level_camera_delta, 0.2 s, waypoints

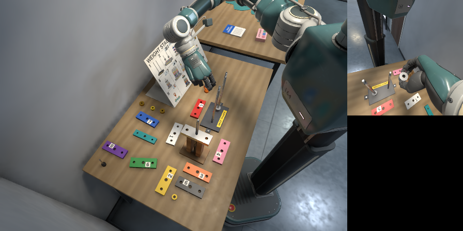R 108 560 533, 33 94 12, 36 -1 -93, 20, tips 15 29 124, 23 64 125, 6 64 125, -10 42 56, -22 41 51. Base. Camera 868, -3 82 57, 100 4 0

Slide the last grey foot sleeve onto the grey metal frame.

R548502506501489499485t501514497i499494498m500492497r501499500l500500500 B499500499
